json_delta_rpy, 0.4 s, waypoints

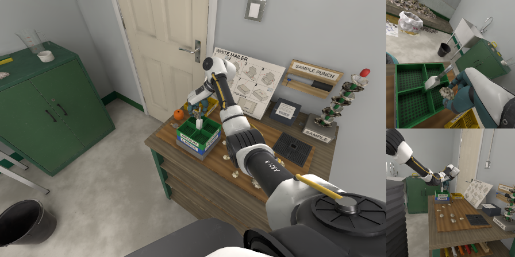R 566 -278 149, -1 -2 -100, 28 96 -2, 17, tips 15 24 124, 15 67 126, 6 45 62, -10 42 56, -22 42 51. Base. Head -24 49. Camera 64 -36 694, 60 -26 -76, -41 -91 0

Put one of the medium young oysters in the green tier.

{"arm": {"position": {"x": -2.0, "y": -0.8, "z": -2.0}, "grip": 0.01, "thumb": {"thumb_x": 1.0, "thumb_y": 9.9, "thumb_z": -1.9}, "index": {"index_x": 1.2, "index_y": -9.3, "index_z": -2.1}, "middle": {"middle_x": 0.0, "middle_y": 0.0, "middle_z": -0.1}, "ring": {"ring_x": -0.1, "ring_y": 0.2, "ring_z": -0.1}, "little": {"little_x": 0.3, "little_y": 0.0, "little_z": -0.1}}, "base": {"forward": -0.1, "left": 0.1, "turn_left": 0.0}}
